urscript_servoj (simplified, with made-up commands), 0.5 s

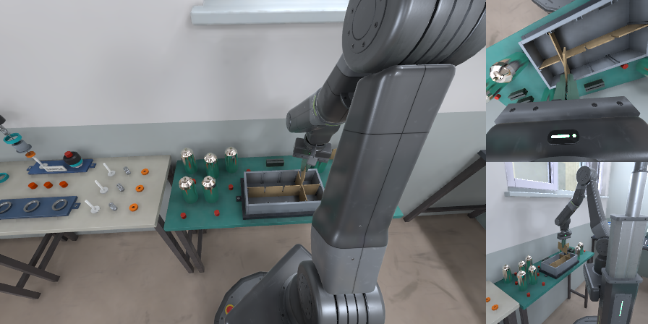R joints -52 30 106 0 41 17, 359 276 170, 4 5 -100, -58 82 2, 2. Torso joints 487. Base. Camera -118 61 745, 43 50 -75, 76 -65 0
servoj([-0.9076, 0.5190, 1.8485, -0.0050, 0.7074, 0.2940])
rq_move(250)
set_torso([0.487])
set_base([0.000, 0.000, 0.0000])

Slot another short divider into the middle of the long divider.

servoj([-1.0800, 0.5070, 1.9805, -0.0208, 0.5782, 0.1835])
rq_move(255)
